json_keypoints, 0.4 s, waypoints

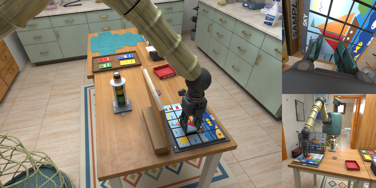R 729 -656 53, 0 0 -100, 83 -55 0, 45. Base. Camera 238 -891 653, 53 57 -63, 70 -71 -6
{"arm": {"points": [729.2, -656.5, 172.8, 701.6, -638.4, 52.9, 755.9, -674.3, 52.6]}, "base": [0.0, 0.0, 0.000]}

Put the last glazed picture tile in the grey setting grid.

{"arm": {"points": [728.6, -657.5, 162.3, 707.2, -643.4, 42.4, 749.1, -671.1, 42.2]}, "base": [0.1, 0.0, 0.001]}
